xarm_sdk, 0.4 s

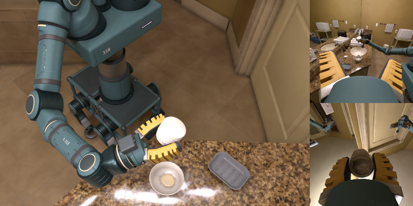R 654 -301 325, 43 82 38, -88 47 0, 49. L 540 195 470, 19 -98 -7, -98 -18 -11, 87. Camera 834 -550 890, -39 42 -82, 72 70 2
right.set_servo_cartesian([653.5, -301.2, 325.2, 0.0, 67.9, 62.0])
right.set_gripper_position(481)
left.set_servo_cartesian([540.0, 195.4, 469.8, -123.2, -82.7, -136.3])
left.set_gripper_position(848)

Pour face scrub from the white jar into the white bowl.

right.set_servo_cartesian([654.1, -300.2, 303.8, 0.0, 68.1, 62.3])
right.set_gripper_position(386)
left.set_servo_cartesian([540.5, 195.2, 470.0, -123.1, -82.7, -136.4])
